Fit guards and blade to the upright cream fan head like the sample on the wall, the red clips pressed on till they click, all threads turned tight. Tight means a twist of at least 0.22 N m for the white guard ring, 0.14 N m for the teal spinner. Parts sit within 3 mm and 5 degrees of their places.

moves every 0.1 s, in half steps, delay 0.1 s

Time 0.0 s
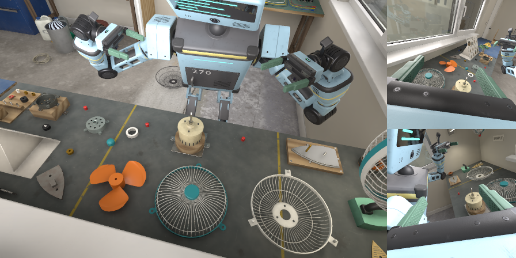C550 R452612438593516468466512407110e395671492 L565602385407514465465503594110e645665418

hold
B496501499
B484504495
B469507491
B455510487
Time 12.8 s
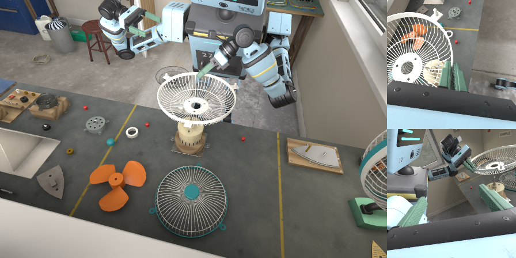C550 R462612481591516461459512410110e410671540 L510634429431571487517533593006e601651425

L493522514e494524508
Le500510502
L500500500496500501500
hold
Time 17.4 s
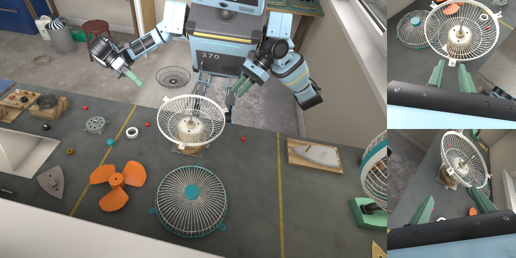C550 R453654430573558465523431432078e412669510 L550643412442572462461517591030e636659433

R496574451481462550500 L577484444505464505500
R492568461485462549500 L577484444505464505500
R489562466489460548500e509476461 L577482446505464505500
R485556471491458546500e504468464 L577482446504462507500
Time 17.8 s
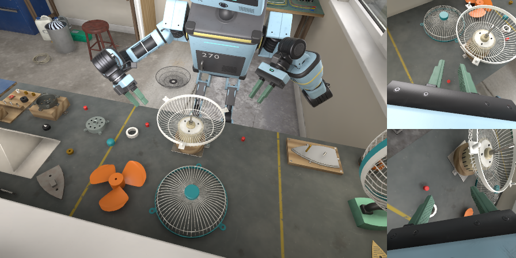C550 R452670420557578476564439454078e416667499 L567640400451572451438511578030e646656437

R481552474492458543500e504470466 L577484446504462507500
R476546477496458542500e503466468 L576486448504464507500
R472540480500456541500e501456469 L577482446504464507500
R469534483502458541500e501454471 L571486452501468506500
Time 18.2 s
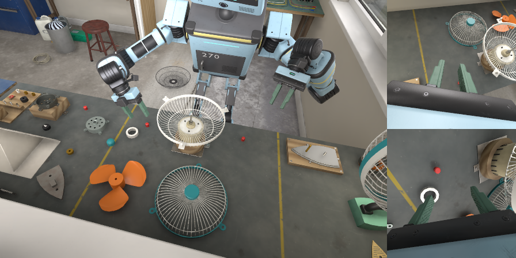C550 R448682414535593486591463481078e416660492 L583636389462572442419505559030e653654440

R466530486504458540500e502456475 L556488461501474504500
R464524488505460538500e504458474 L536492477501482504500
R465520492508464533500e504458476 L516496490
R474512494508474523500e502466485
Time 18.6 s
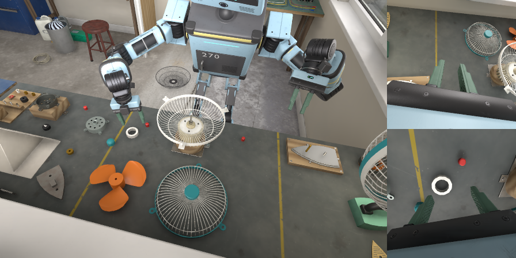C550 R441688411510599496599491511078e417651486 L595634381471571436409500542030e656652442

R487504497503488512500
hold
hold
hold
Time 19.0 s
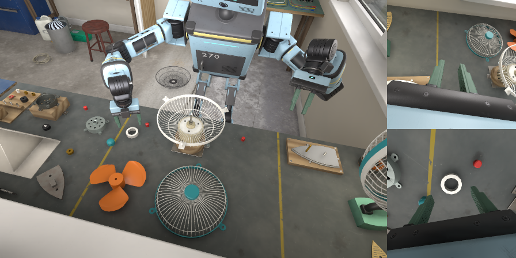C550 R438690410499600500597501523078e417646484 L596633380471571436409500541030e656652442

R500520502
R501540504
R499556502
R500558500
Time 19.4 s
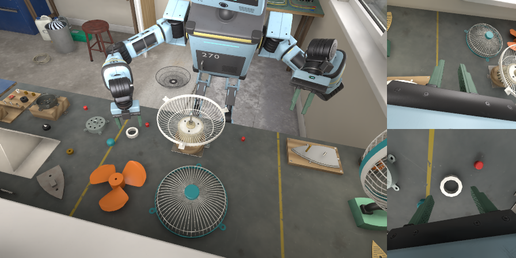C550 R438694411499600500597501523078e417648484 L596633381471571436409500541030e656652442

R500548500e502512501
R500534500e500502500
R500516500
hold
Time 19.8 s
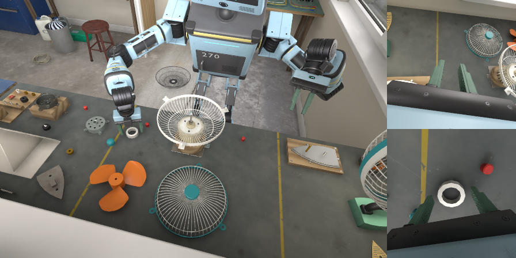C550 R438704411499600500597501523078e417651485 L596633380471571436409500541030e656651442

hold
hold
R500500500502500500460
R500500500502500500460
R500500500500500500460
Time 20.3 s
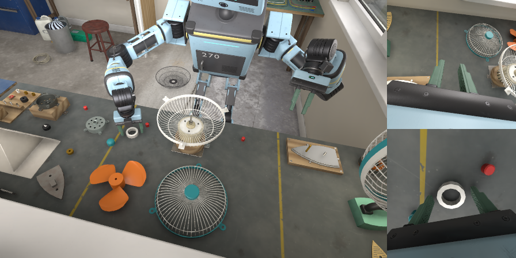C550 R438704411500600501597500523078e418651485 L596633381471571436409500541030e656652442

R500500500500500500460
R500500500500500500490
R500500500500500500490
R500496500500500500490
R500478500
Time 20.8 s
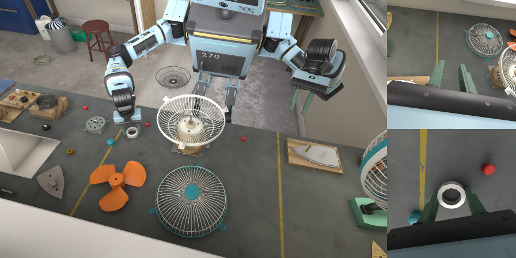C550 R438704411500600501597500523055e418651485 L596633381471571436409500541030e656652442

R500454500
R502428500500498500500
R504410499500496500500
R510398498500494500500
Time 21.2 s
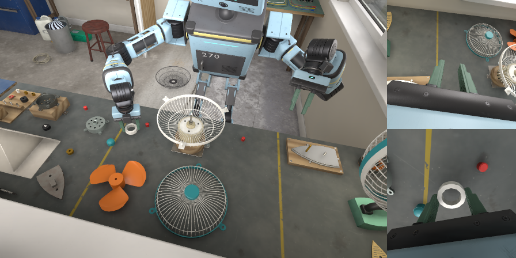C550 R438696411500600501597500523055e417647484 L596633381471571436409500541030e656652442

R516398498500494500500e502444485
R524400496500494500500e504430484
R532402494500494500500e510418481
R544408493500494500500e516418482
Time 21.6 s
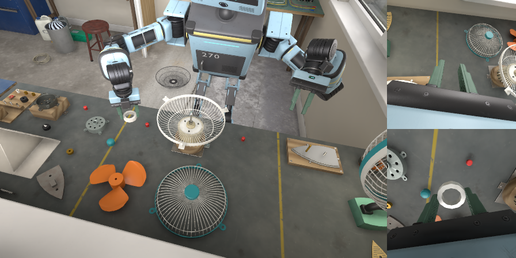C550 R441674410499600500596501527055e417635482 L596633381471571436409500541030e656651442

R553412491500494500500e526430473
R567426490500494500500e534438471 Le500500498
R580440489502494500500e541448467
R591450486500494500500e550462459
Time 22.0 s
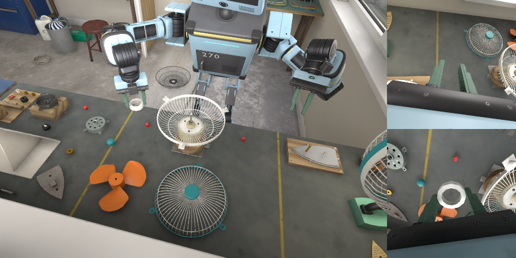C550 R452656408499600501595501531055e422620476 L596634381471571436409500541030e656652442

R597468484500494500500e552472460
R599482484500494500500e555466464
R601490485500494500500
R603496485500494498500
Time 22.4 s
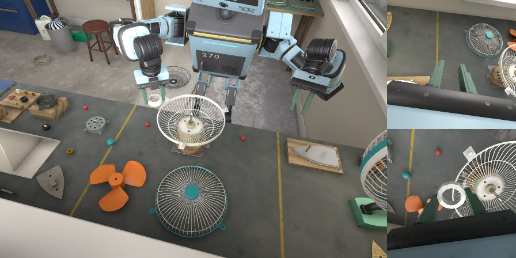C550 R472648405499600501593501536055e434612468 L596633381471571436409500541030e656651442

R601502483500494498500
R601506483500494500500
R593512485500494500500
R572520491
